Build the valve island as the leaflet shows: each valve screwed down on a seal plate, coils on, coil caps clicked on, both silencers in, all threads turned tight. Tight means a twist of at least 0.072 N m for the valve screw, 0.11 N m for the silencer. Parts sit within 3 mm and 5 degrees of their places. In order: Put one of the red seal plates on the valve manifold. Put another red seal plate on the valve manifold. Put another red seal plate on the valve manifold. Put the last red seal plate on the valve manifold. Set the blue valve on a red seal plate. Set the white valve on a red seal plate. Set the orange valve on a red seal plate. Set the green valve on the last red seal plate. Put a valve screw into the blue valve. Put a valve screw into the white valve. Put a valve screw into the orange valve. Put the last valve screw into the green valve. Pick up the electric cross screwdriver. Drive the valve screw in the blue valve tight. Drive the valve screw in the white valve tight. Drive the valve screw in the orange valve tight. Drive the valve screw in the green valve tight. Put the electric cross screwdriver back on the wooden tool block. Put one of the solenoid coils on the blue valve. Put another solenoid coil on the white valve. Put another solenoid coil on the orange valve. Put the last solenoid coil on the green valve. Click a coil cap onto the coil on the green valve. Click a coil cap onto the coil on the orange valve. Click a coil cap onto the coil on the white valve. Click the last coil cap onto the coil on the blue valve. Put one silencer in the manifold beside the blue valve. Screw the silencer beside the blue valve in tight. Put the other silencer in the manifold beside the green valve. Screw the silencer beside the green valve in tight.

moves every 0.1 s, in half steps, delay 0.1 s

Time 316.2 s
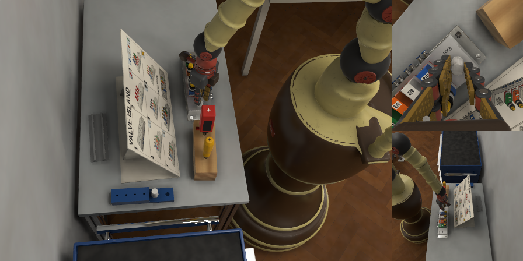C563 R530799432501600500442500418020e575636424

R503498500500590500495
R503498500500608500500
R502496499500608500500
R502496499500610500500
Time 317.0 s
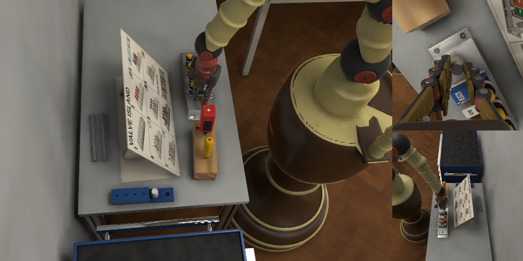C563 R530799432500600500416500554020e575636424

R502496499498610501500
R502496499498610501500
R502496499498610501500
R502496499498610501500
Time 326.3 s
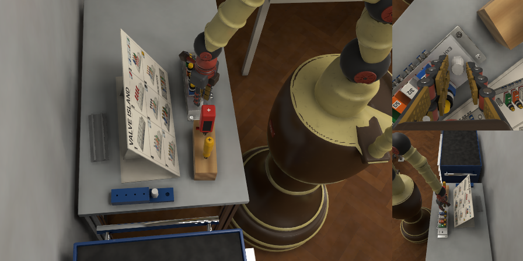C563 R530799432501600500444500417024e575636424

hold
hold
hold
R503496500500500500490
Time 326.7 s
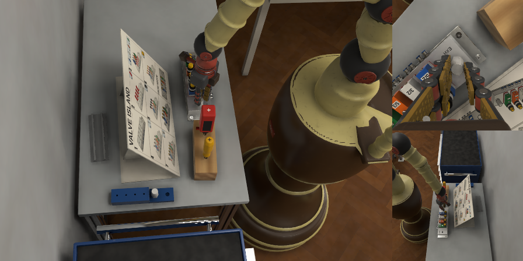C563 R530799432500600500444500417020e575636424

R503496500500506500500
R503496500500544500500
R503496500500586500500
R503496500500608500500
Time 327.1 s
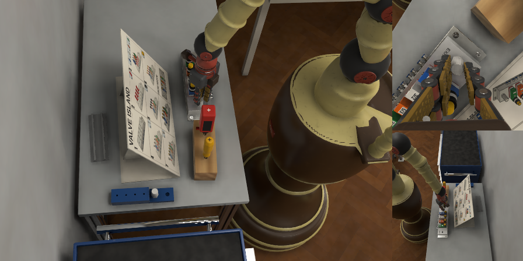C563 R530799432500600500421500439019e575636424

R503496500500610500500
R502496499500610500500
R502496499500610500500
R502496499498610501500
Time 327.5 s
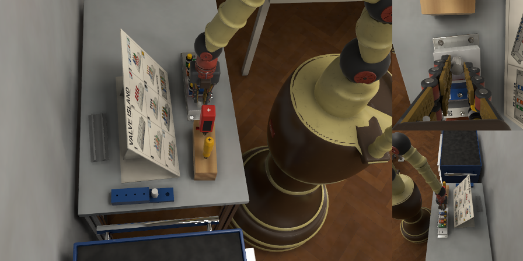C563 R530799432500600500401500516019e575636424

R502496499498612501500
R502496499498612501500
R502496499500610500500
R502496499498610501500
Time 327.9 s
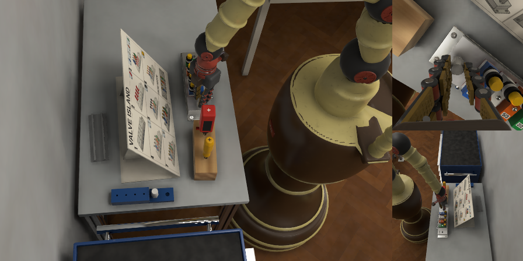C563 R530799432500600500437500577019e575636424

R502496499498610501500
R502496499498610501500
R502496499497610500500
R502496499498612501500
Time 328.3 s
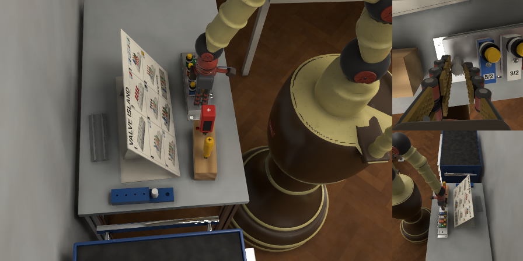C563 R530800432500600500522500597019e575636424

R502496499498612501500
R500496500498610501500
R500494500498604501500
R502494499498566501500
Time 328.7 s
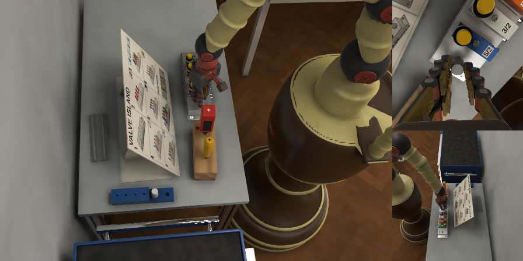C563 R530800432500600500585500552020e575636424

R502496499500526500500
hold
hold
R500496500498500501510
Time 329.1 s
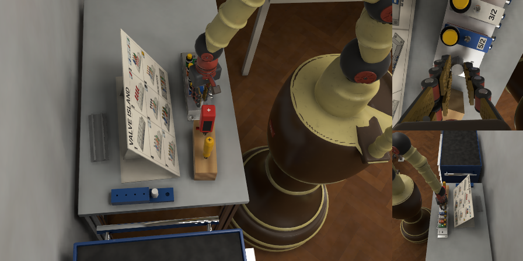C563 R530800432500600500591500542019e575636424

R500496500498500501508
hold
hold
hold
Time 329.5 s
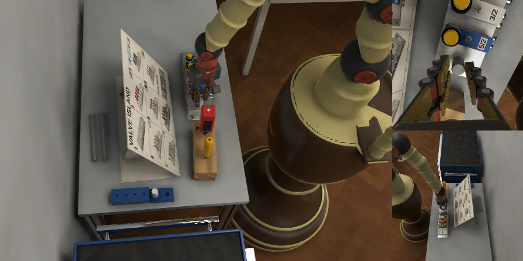C563 R530799432499600500591501542027e575636424

hold
hold
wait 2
R502478499
R501456494500496500505
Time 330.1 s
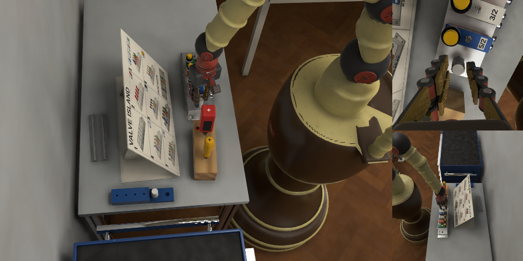C563 R530799432499600500591501542027e575635424

R492430478500480500500
R483418454502462499500
R470416432502444499500
R464426416500430500500
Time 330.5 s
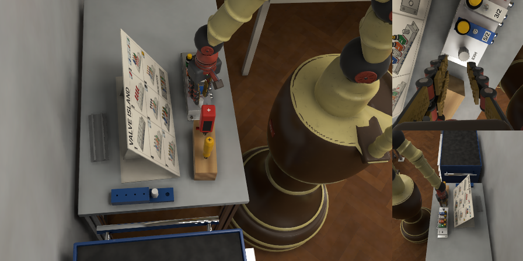C563 R528787427499600500584501555032e583628420

R460436411499424498500
R460444411499422498500
R460452411499422498500
R460456411497424500500
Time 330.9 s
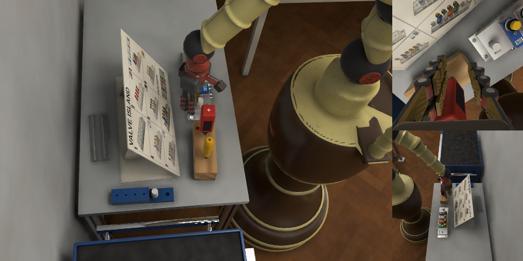C563 R520773409499600501544500590032e587623411

R460460411497424500500
R459464409498422501500
R462472410500422500500
R460474411499422498500
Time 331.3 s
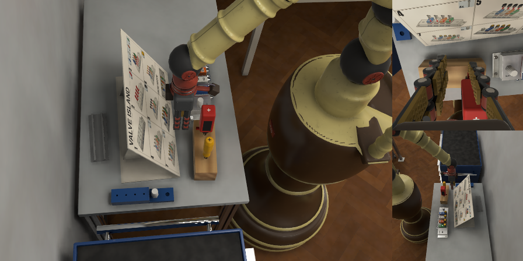C563 R510764387499600501482499598032e585623402

R462480412497424500500
R460484414497424500500
R462492412498424501500
R462504412498424501500
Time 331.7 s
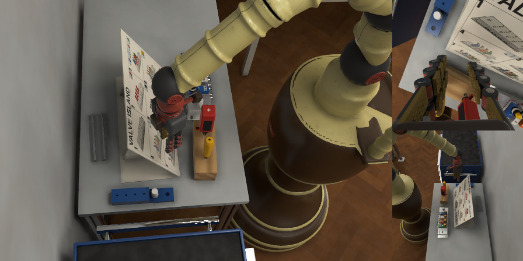C563 R502761370500600501437500578032e580626396

R464528418498428501500
R468556430498438501500
R481588458498462501500
R494608487498484501500
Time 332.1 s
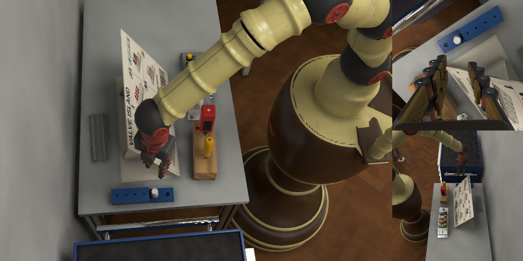C563 R493769351500600501405500532032e569637384

R503612503
R504602505497502503500
R504580505
R504556505
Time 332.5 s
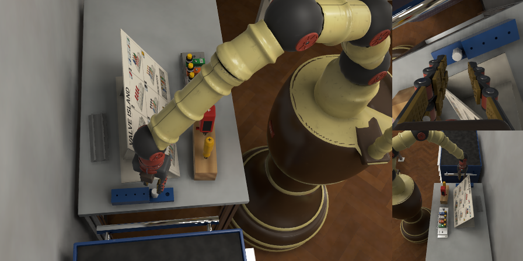C563 R493793350501600500404501528032e560649380

R501526504
R504508505
hold
hold
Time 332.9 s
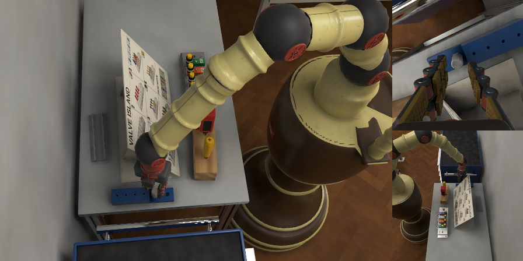C563 R493798350500600500404500529032e559651379

hold
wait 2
R501496504
hold
hold
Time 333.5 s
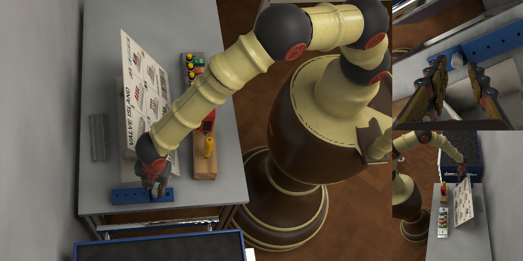C563 R493798351500600500404500529032e559651380

hold
R504516502
R504536502
R503540503
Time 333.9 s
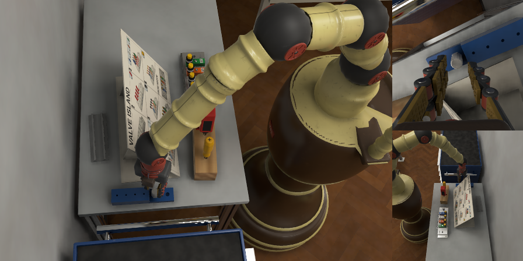C563 R494801351500600500404500529032e557654379

R500526503
hold
R504498502
hold
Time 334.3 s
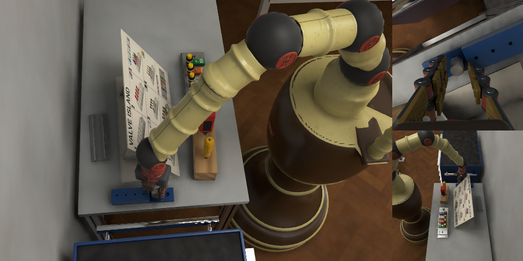C563 R493806351500600500404500529032e556656378

R503498503500500500485
hold
hold
R501496502
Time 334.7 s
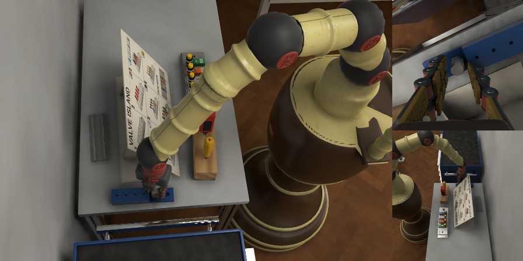C563 R494806351500600500404500529032e556656378

hold
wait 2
R501496502500500500496
hold
hold
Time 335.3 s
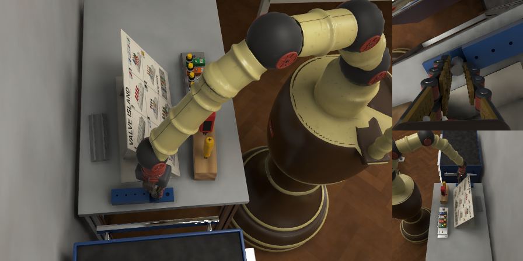C563 R493806351500600500404500529020e556656378

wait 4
R503470503500500500504
R503442503
R501410502
R504396502
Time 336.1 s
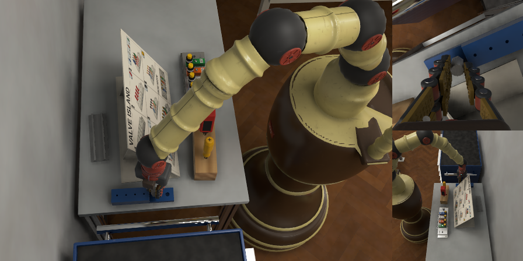C563 R493799351500600500404500529020e560649380

R501388502
R501390502
R500388500
R502392506
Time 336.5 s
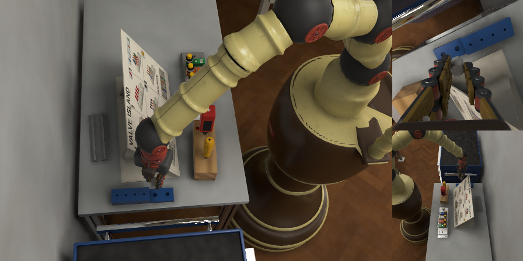C563 R494776351499600500404499529020e569637384

R508410532500492500500
R516432564500486500500
R522458590499480498500
R525478603502478499500
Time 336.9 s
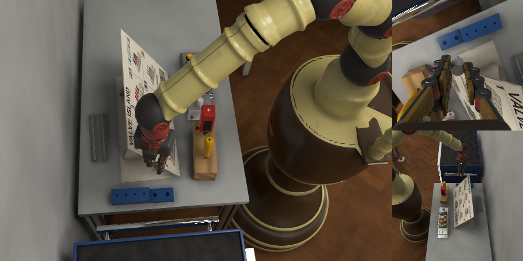C563 R495759359499600499403499523020e578628393

R526494608502476499500
R525498606502476499500
R526502608502476499500
R526502608503476500500
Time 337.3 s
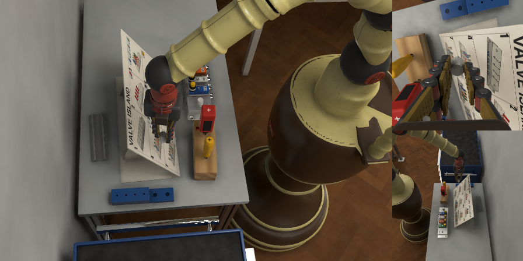C563 R501758382500600499400500505020e582624403

R526504608503476500500
R528506606503476500500
R528510606503476500500
R526512608503476500500
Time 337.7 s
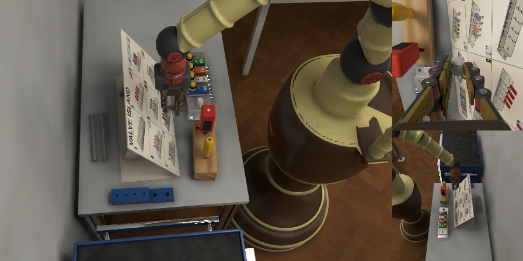C563 R506760404500600499401500487020e586622411

R526514608503476500500
R526516608503476500500
R526518608502478499500
R525518606502478499500
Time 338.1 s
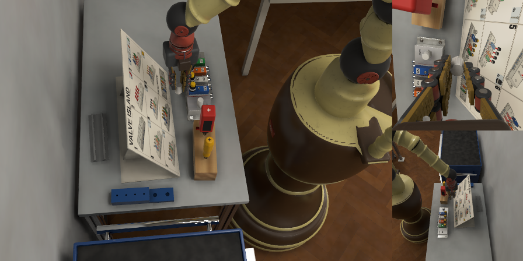C563 R510763424500600499404499472020e587622418

R525520606503476500500
R525524603503476500500
R527526602503478500500
R527528602503478500500
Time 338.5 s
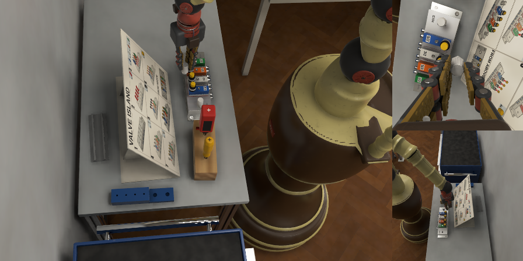C563 R515767446500600499410499456020e587623427

R526532601503476500500
R524538599503478500500
R522544596503478500500
R522550590503480500500
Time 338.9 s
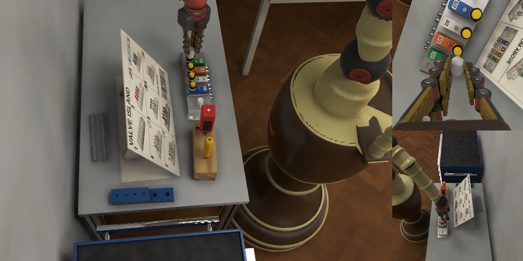C563 R521776470500600499420499440020e583629441

R520560574503482500500
R516566557503486500500
R510558531
R503540510
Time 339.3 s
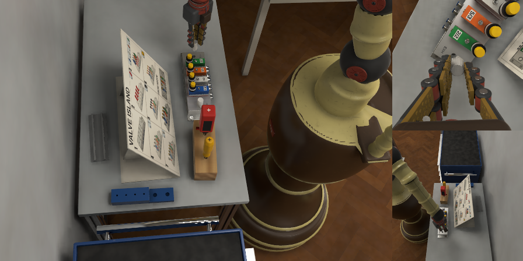C563 R525789485500600499427499431020e578638451

R502518499
hold
R502496499
hold
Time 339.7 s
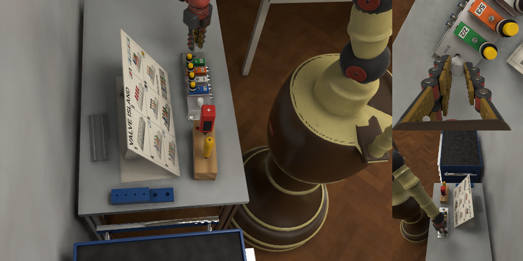C563 R525793486500600500427500431020e576639452

hold
hold
R502496496
hold
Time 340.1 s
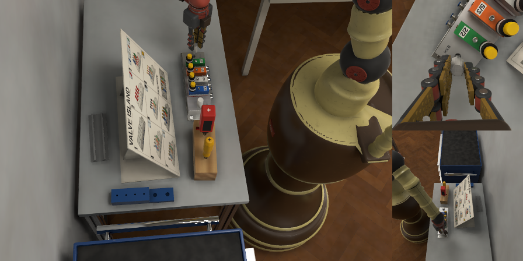C563 R525793486500600500427500431020e576639452

hold
hold
R502510499
R502522499
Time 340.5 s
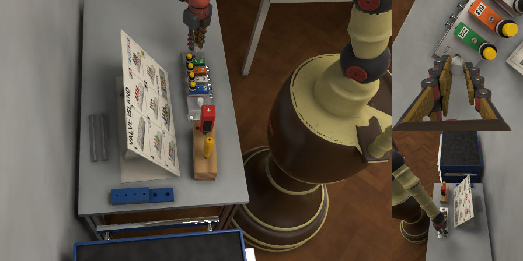C563 R525793486500600500427500431020e576639452

R503524497
R502514499
R503508497
R503506497
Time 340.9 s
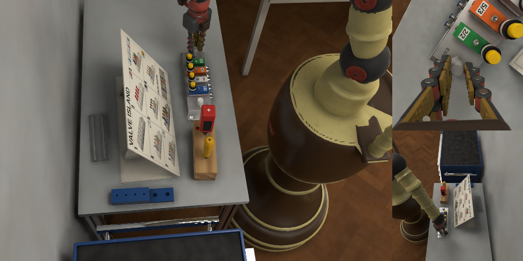C563 R524799486500600500427500431020e574643453

hold
hold
hold
hold
R503498497500510500500
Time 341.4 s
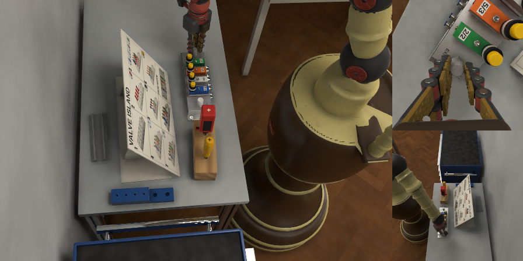C563 R524799486500600500427500431020e574643453

R503498497500528500500
R503498497500562500500
R503498497500592500500
R503498497500606500500
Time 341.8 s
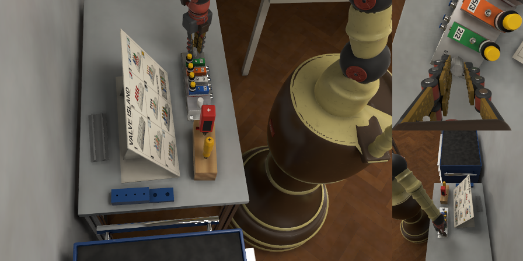C563 R525799486500600500409500458020e574643453

R503498497500610500500
R502498496498612501500
R502498496498610501500
R502498496498610501500
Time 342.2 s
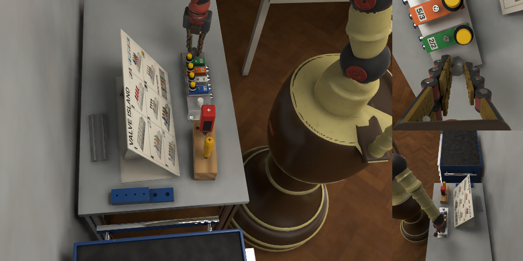C563 R525800486500600500407500537020e574643453

R502498496500610500500
R502498496500612500500
R502498496498612501500
R502498496498610501500
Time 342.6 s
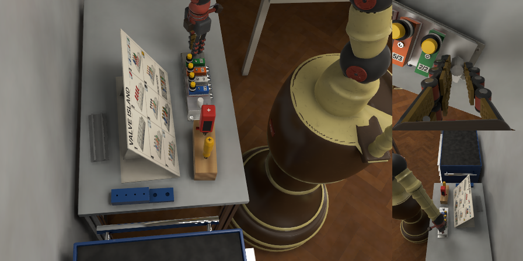C563 R525800486500600501464499593020e574643453

R500498497498610501500
R500498497498610501500
R500498497500610503500
R500498497500610503500
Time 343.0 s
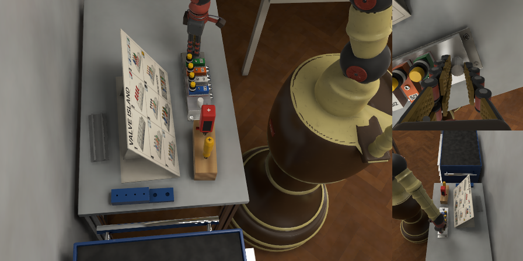C563 R525800486500600501543499590020e574643453

R500496497498612501500
R500496497498612501500
R500496497500610503500
R502496499500610503500
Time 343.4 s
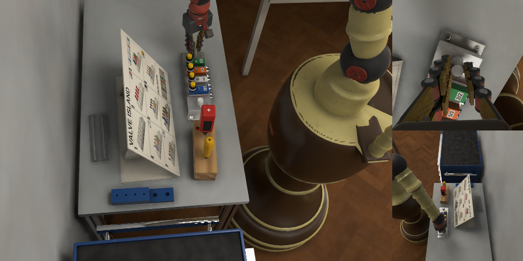C563 R525800486500600501592499539020e574643453

R502496499500610503500
R502496499500610503500
R502496499500610500500
R502496499500612500500
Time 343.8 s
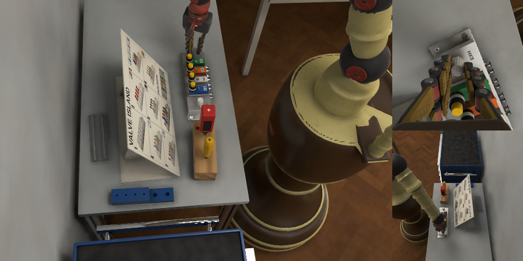C563 R525800485500600500587500451020e574643453

R502496499501612502500
R502496499501610502500
R502496499501610502500
R503496497501610502500
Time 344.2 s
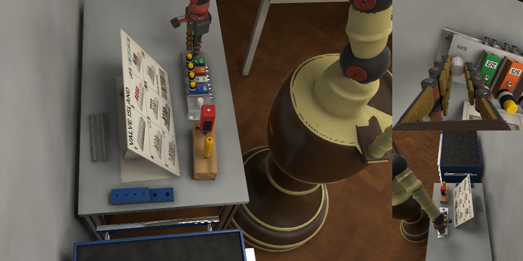C563 R525800486500600500523500403020e574643453

R503496497501602502500
R503496497500564500500
R503496497500524500500
hold
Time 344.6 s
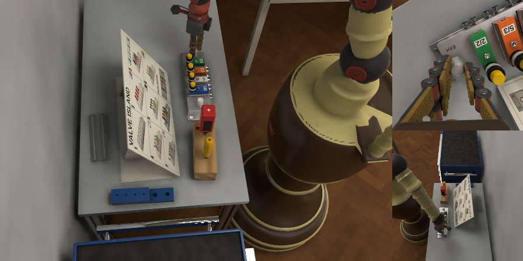C563 R525800486500600500465500406020e574643453

hold
R503494497500500500510
R503492497500498500507
R503492497500496500500
R503492497500488500500
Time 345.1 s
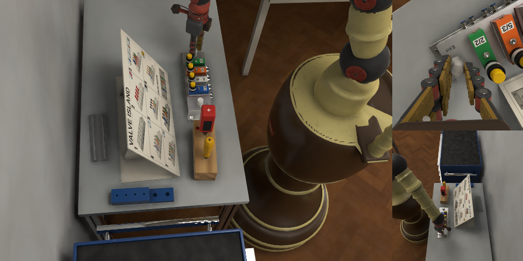C563 R525800486500600501465500406020e574643453

R502494499500452500500
R502496499499412498500
R502498499500394500500
R502498499500390500500
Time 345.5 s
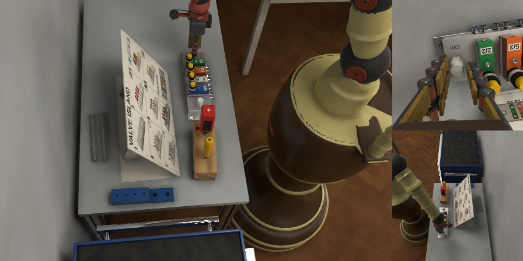C563 R525799485500600500509500400027e574643453

R502496499500388500500
R502496499500388500500
R503496500502390499500
R504496499502390499500
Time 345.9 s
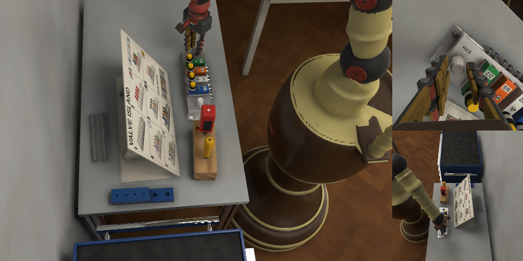C563 R525799486500600501585500447027e574643453

R502496499500388500500
R502496499500388500500
R502496499500390500500
R503496497500390500500
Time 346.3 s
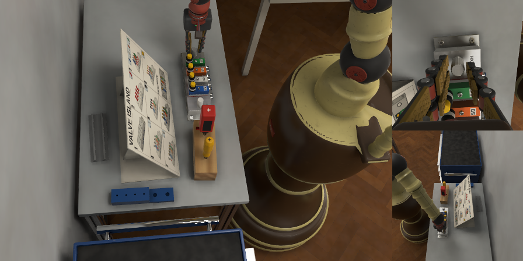C563 R525799486500600501596500526027e574643453

R503498497500388500500
R502498499500388500500
R502496499500390500500
R502496499501390502500
